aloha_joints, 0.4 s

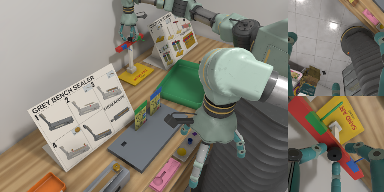R joints 66 89 -55 50 -139 121 52, 271 -785 243, 0 0 -100, 69 72 0, 39, tips 0 -28 147, 24 14 146, -24 14 147. L joints 117 22 -97 78 -108 122 -75, 532 108 413, 0 0 -100, 0 -100 0, 142, tips 0 82 147, 71 -41 147, -71 -41 147. Torso joints 418. Base. Camera 823 329 892, -37 -65 -66, -86 51 -1
[2.040, 0.378, -1.688, 1.360, -1.891, 2.128, -1.317, 1.00, 0.000, 0.082, 0.147, 0.071, -0.041, 0.147, -0.071, -0.041, 0.147, 1.160, 1.556, -0.966, 0.865, -2.424, 2.111, 0.909, 0.28, 0.000, -0.028, 0.147, 0.024, 0.014, 0.146, -0.024, 0.014, 0.147, 0.418, 0.000, 0.000, 0.000]

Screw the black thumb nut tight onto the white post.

[2.040, 0.378, -1.688, 1.360, -1.891, 2.128, -1.317, 1.00, 0.000, 0.082, 0.147, 0.071, -0.041, 0.147, -0.071, -0.041, 0.147, 1.172, 1.546, -0.966, 0.849, -2.448, 2.129, -0.073, 0.22, 0.000, -0.024, 0.146, 0.021, 0.012, 0.146, -0.020, 0.012, 0.146, 0.418, 0.000, 0.000, 0.000]
